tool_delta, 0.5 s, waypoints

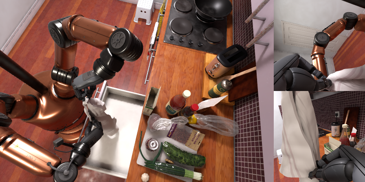R -149 642 120, -28 57 77, 93 -4 36, 0, tips 13 34 106, 18 45 106, 3 41 107, -10 38 102. L -137 464 157, -13 87 -47, 96 23 17, 0, tips 17 -32 105, 14 -44 106, 5 -38 53, -9 -36 47. Camera 1833, 5 93 37, 100 -6 0

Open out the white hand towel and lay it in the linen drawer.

Rt502523491i498487495m501491495r500500500 L500500500500500500501t497481492i503519492m500500500r500501500
